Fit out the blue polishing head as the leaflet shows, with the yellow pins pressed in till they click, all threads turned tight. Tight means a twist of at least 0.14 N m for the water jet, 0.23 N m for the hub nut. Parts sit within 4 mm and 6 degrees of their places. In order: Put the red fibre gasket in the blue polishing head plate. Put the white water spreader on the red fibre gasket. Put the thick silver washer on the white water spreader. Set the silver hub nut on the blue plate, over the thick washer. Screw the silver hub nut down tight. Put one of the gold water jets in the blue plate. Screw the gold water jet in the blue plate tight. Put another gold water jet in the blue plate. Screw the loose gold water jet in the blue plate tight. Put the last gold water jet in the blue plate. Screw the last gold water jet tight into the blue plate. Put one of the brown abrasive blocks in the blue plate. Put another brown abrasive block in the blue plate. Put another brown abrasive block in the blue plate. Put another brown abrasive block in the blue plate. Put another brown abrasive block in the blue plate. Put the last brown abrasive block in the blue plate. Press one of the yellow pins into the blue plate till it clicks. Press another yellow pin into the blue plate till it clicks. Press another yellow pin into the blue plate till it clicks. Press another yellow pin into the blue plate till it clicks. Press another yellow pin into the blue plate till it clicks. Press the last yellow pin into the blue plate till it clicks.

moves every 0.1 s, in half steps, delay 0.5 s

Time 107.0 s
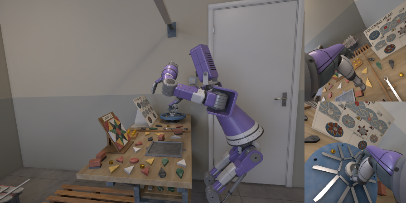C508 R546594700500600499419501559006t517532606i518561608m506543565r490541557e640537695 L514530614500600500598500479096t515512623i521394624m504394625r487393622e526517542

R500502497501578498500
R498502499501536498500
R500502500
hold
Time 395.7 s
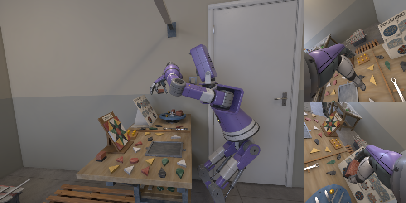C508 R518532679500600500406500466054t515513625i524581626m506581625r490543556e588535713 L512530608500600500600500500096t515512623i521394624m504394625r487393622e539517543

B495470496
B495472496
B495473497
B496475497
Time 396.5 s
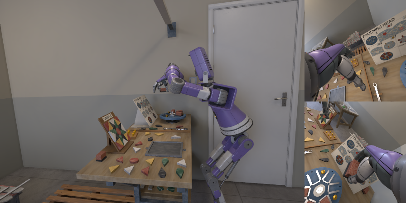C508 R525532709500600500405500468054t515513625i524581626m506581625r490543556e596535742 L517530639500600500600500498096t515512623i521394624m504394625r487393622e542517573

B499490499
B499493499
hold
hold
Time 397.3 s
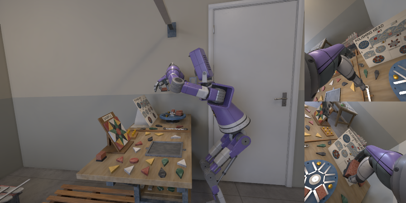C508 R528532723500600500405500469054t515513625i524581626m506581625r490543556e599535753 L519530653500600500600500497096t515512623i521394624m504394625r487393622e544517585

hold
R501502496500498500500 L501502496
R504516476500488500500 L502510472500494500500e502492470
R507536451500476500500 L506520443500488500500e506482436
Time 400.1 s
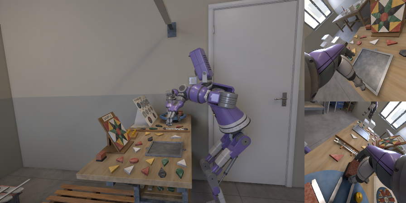C508 R538591663500600500479500402054t515513625i524581626m506581625r490543556e584558744 L531575532500600500569500573096t515512623i521394624m504394625r487393622e609538504

R500500503
R503504507
R503506510
R503504510
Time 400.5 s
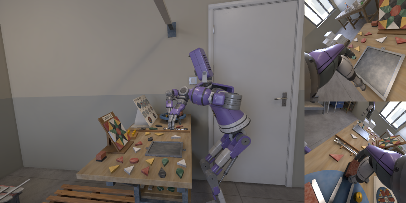C508 R538591663500600500479500402054t515513625i524581626m506581625r490543556e584558744 L531576527500600500567500575096t515512623i521394624m504394625r487393622e611538504

R502500511
R502500511
R504502512
R504502512
R504502512
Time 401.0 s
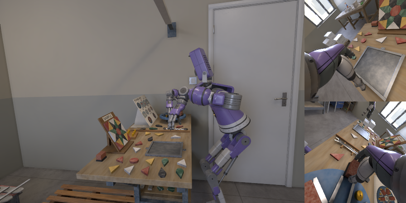C508 R538591665500600500479500402054t515513625i524581626m506581625r490543556e586558745 L531576527500600500567500575096t515512623i521394624m504394625r487393622e611538504

R502502514
R502502514
R502500514
R504500512
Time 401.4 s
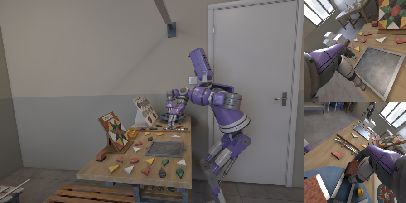C508 R539591667500600500479500402054t515513624i524581626m506581625r490543556e588557747 L531576527500600500567500575096t515512623i521394624m504394625r487393622e611538504

R504502512
R502500511
R504500512
R504500512
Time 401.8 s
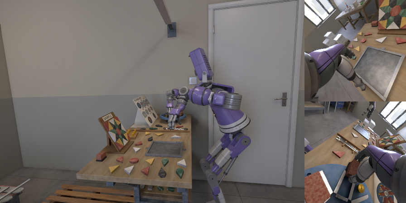C508 R539592669500600500479500402054t514513624i524581626m506582625r490543556e590557748 L531576527500600500567500575096t515512623i521394624m504394625r487393622e611538504

R504500512
R504500512
R504500512
R504502512
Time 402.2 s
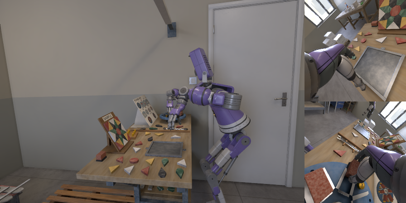C508 R540591672500600500479500402054t514513624i524581626m506582625r490543556e592556749 L531576527500600500567500575096t515512623i521394624m504394625r487393622e611538504

R504502512
R504500512
R502500514
R502500514
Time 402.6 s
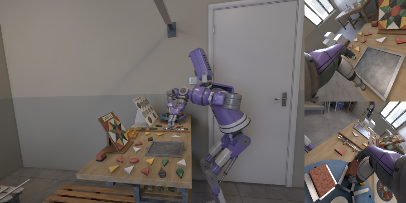C508 R540591674500600500479500402054t514513624i524581626m506582625r490543556e594555750 L531576527500600500567500575096t515512623i521394624m504394625r487393622e611538504

R504500512
R502500511
R502500511
R504502512500500500500
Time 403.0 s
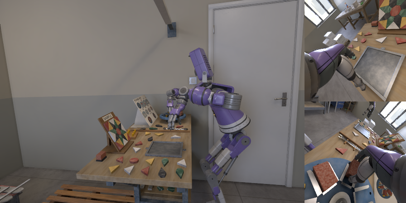C508 R541591677500600500479500402054t514513624i524581626m506582625r490543556e596554751 L531576527500600500567500575096t515512623i521394624m504394625r487393622e611538504

R504502512
R501502508
hold
R500500500500500500500
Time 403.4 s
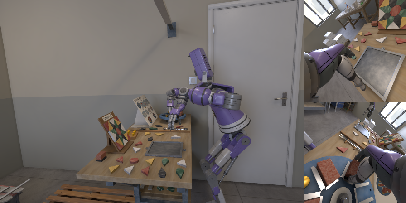C508 R541591679500600500479500402054t514513624i524581626m506582625r490543556e598552752 L531576527500600500567500575096t515512623i521394624m504394625r487393622e611538504

hold
hold
hold
hold
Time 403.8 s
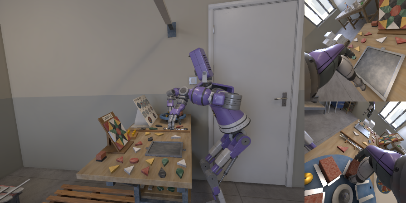C508 R542592681500600499479499402054t515514624i524582626m506582625r490543556e600552752 L531576527500600500567500575096t515512623i521394624m504394625r487393622e611538504

Rt501512499i499493500m500494499
Rt500501500i500499500m500499500
Rt500499500i500501500m500501500
R500496500503500500500t500499500i500501500m500501500
R500476500t500498500i500502500m500502500
R500456500t500497500i500502500m500502500
R500452500t500494500i500505500m500505500r500499503
R500460500i500503500m500503500r500497506
R500476500t500497500i500501500m501500500r500497507
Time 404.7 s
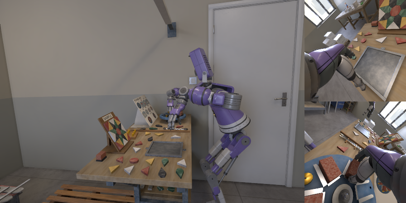C508 R542591681500600500479500402057t515512624i524584626m506584626r490543556e599552752 L531576527500600500567500575096t515512623i521394624m504394625r487393622e611538504

Ri500499500r500499506
Rr500500504
hold
B500500501
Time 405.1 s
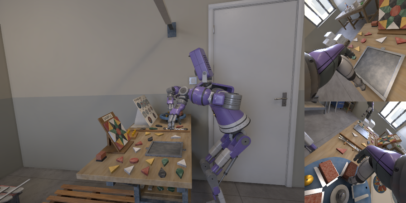C508 R542583681500600501479500402066t515507624i524588626m506588626r490542558e598550752 L531576527500600500567500575096t515512623i521394624m504394625r487393622e611538504

Rr500500501 B498500510
B494499525
B489497543
B485496557
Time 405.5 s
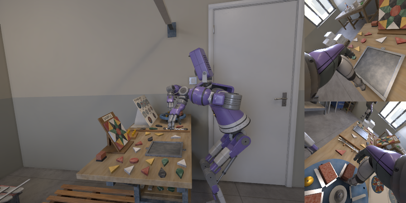C508 R542581681500600501479501402067t514506624i524588626m507587626r490540565e597550752 L531576527500600500567500575096t515512623i521394624m504394625r487393622e611538504

B483496566
B483496568
B484496566
B487497556
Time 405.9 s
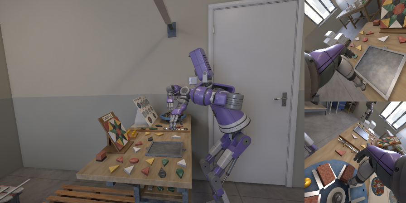C508 R541582676500600501484501401067t514506624i524588626m507587626r490540566e592550749 L537577522500600500563500578096t515512623i521394624m504394625r487393622e621538503

B489498544
B493499527
hold
hold
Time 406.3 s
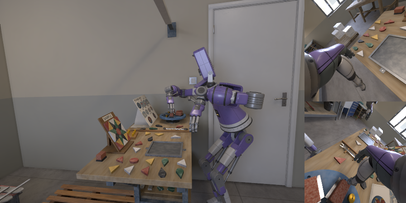C508 R541581659500600501503501400067t514506624i524588626m507587626r490540566e577550740 L567576507500600500547500588096t515512623i521394624m504394625r487393622e653538504

hold
hold
hold
hold
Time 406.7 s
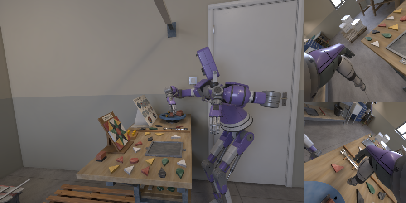C508 R543581649500600501514501401067t514506624i524588626m507587626r490540566e570550735 L585576501500600500537500593096t515512623i521394624m504394625r487393622e667538506

hold
R484500526500510500500t501498500i500502500m500503500
R469500554500522500500t501495500i500506500m500506500
R453500584498534499500t500495500
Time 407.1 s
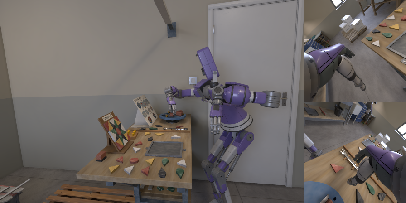C508 R542581649500600500513501401067t514506624i524588626m507587626r490540566e570550735 L584576501500600500538500593096t515512623i521394624m504394625r487393622e667538506

R442500603500542500500
R435500613500546500500
R435500613500546500500
R434500615500548500500
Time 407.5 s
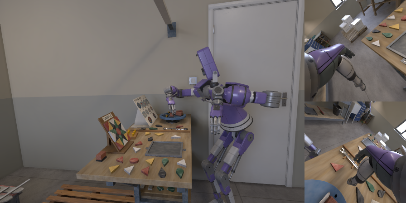C508 R539581654500600501506501400072t515504625i524590626m507590626r490540566e574548738 L584576501500600500538500593096t515512623i521394624m504394625r487393622e667538506

R435500613502548501500
R435502613502546501500
R434500615502548501500
R438500613502548501500
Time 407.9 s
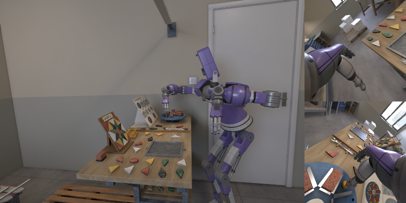C508 R526581677500600500475500403078t515501624i524593626m507593626r490540566e587538746 L584576501500600500538500593096t515512623i521394624m504394625r487393622e667538506

R445500613502550501500
R471500621500558500500e527482507
R502502622500564500500e554462511
R530504624502570501500
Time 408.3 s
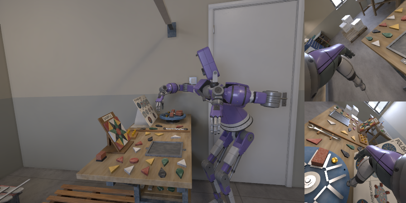C508 R512581701500600500443500418078t515500624i524593626m507593626r490540566e592534747 L584576501500600500538500593096t515512623i521394624m504394625r487393622e667538506

R546508618502570501500
R552514620502574501500
R546518615500570500500
R524524612501564498500
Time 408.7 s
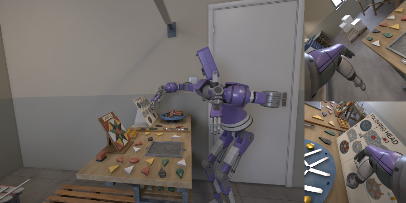C508 R505582726500600499415500448078t515500624i524594626m507593626r490540566e598529749 L584576501500600500538500593096t515512623i521394624m504394625r487393622e667538506

R495526604501556498500
R457526578500538500500
R425526555502522501500
R410524534503510500500
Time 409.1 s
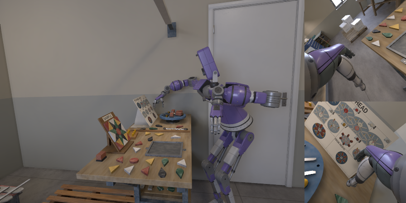C508 R515584751500600500400500497078t515500624i524594626m507593626r490540566e610517748 L584576501500600500537500593096t515512623i521394624m504394625r487393622e667538506

R408522523
R409520519
R414522518
R436530511
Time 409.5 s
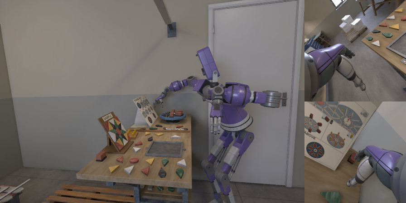C508 R508589769500600500404500527078t515500624i524594626m507593626r490540566e602521748 L584576501500600500537500593096t515512623i521394624m504394625r487393622e667538506

R457534502
R480522498
R492508497
R498502499500500500500
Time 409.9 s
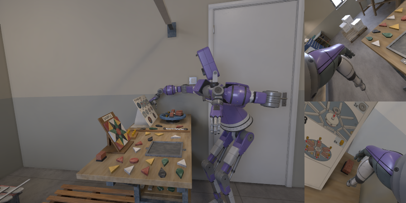C508 R490593774500600500404500529078t515500624i524594626m507593626r490540566e583544744 L584576501500600500538500593096t515512623i521394624m504394625r487393622e667538506

hold
hold
R502514497
R503528495500498500500
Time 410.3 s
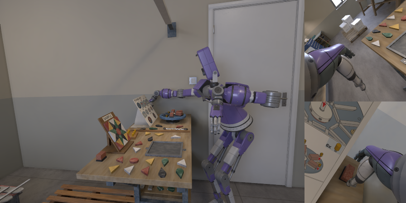C508 R484597774500600501404500529078t515500624i524594626m507593626r490540566e575550738 L584576501500600500538500593096t515512623i521394624m504394625r487393622e667538506

R502538497
R501538498
R500534500
R500526500
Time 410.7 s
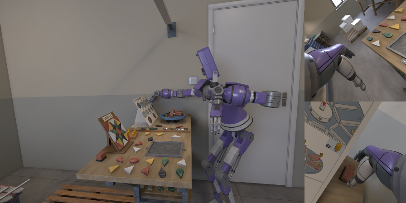C508 R484599774500600500404500529078t515500624i524594626m507593626r490540566e575550738 L584576501500600500537500593096t515512623i521394624m504394625r487393622e667538506

R500514500
hold
R500500500
hold
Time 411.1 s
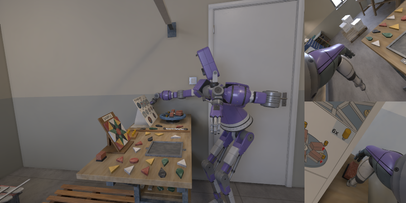C508 R485606774500600500404500528078t515500624i524594626m507593626r490540566e575553738 L584576501500600500538500593096t515512623i521394624m504394625r487393622e667538506

Rt500502500i500499500m500498500
Rt500505500i500497500m500495500
Ri500497500
Rt500504500i500497500m500495500
Rt500504500i500497500m500495500
Rt500504500i500497500m500495500
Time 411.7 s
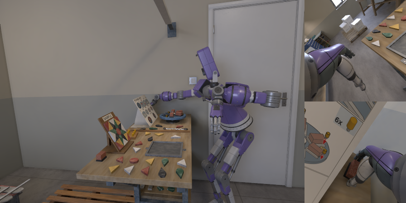C508 R485608774500600500404500528077t515501624i524593626m507593626r490540566e575554738 L584576501500600500537500593096t515512623i521394624m504394625r487393622e667538506

Rt500504500i500497500m500495500
Rt500504500i500496500m500495500
Rt500504500m500495500
Rt500499500i500496500m500500499
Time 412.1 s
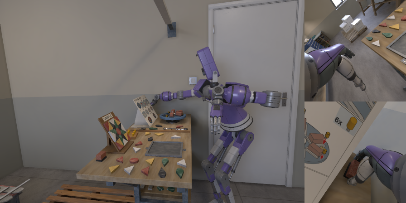C508 R485608774500600500404500528066t515506624i524589626m507586626r490540566e575554738 L584576501500600500537500593096t515512623i521394624m504394625r487393622e667538506

Ri500496500
Ri500496500
Ri500496500
Ri500500499
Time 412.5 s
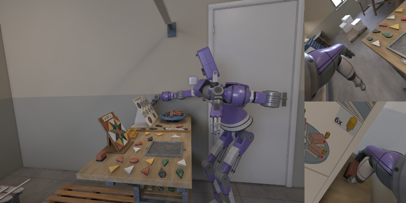C508 R485608774500600500404500528058t515510624i524585626m507581626r490540566e575554738 L584576501500600500537500593096t515512623i521394624m504394625r487393622e667538506

Rt500509500i500497500m500496500r500500499
Rt501518498i499493499m500492499r500500497
Rt501523497i499489499m499490498
Rt501521497r500500497
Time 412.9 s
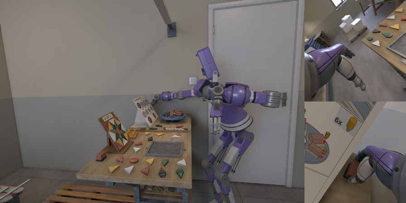C508 R485608774500600500404500528058t515508624i524581626m507582625r490540566e575554738 L584576501500600500537500593096t515512623i521394624m504394625r487393622e667538506

Rt501522497i499487499m500488498r500500497
Rm500488498
Ri499487498r500500497
R500496500
R507476497r500501497
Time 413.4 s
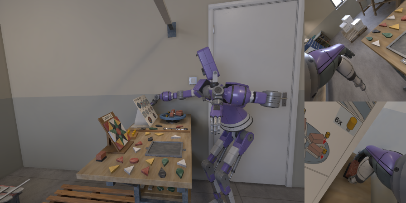C508 R485608774500600500404500528054t515512624i523581625m506581625r490540563e575554738 L584576501500600500538500593096t515512623i521394624m504394625r487393622e667538506

R517452497499500502500
R532438496
R546432491r500501499
R562436485e575388536
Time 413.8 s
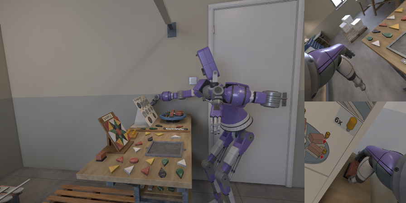C508 R485608774500600500404500528054t515511625i523580625m506580625r490540559e575554738 L584576501500600500537500593096t515512623i521394624m504394625r487393622e667538506

R575442480e579374524
R584446481r500501499e579380509
R582448477
R576450461498506499500
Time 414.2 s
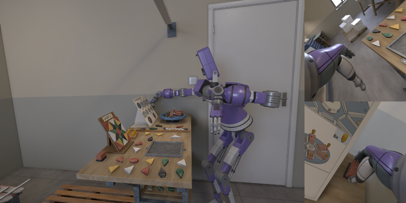C508 R491597773499600500404499528054t515511625i523580625m506580625r490542557e585543745 L584576501500600500537500593096t515512623i521394624m504394625r487393622e667538506

R567452440498514499500
R547462413498524499500
R523476391498532499500
R507490375498536499500
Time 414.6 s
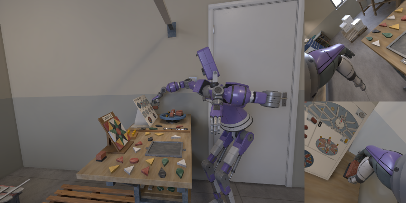C508 R507585768499600500404499528053t515511625i523579625m506580625r490543556e601518747 L584576501500600500537500593096t515512623i521394624m504394625r487393622e667538506

R501496374500536500500
R501506384500536500500
R500518402497532500500
R499538438497520500500
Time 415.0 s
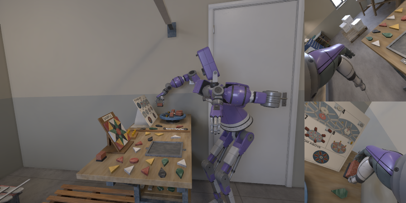C508 R517577752500600500410500543053t515511625i523579625m506580625r490543556e608498740 L584576501500600500537500593096t515512623i521394624m504394625r487393622e667538506

R499554470497510500500
R500556490
R501546498
R502526501
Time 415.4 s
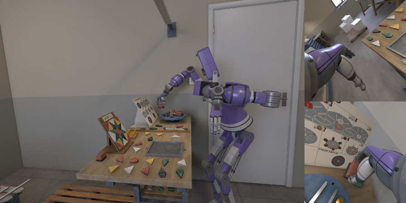C508 R518579728500600501423499563053t515511625i523579625m506580625r490543556e599493734 L584576501500600500537500593096t515512623i521394624m504394625r487393622e667538506

hold
hold
hold
R500500500
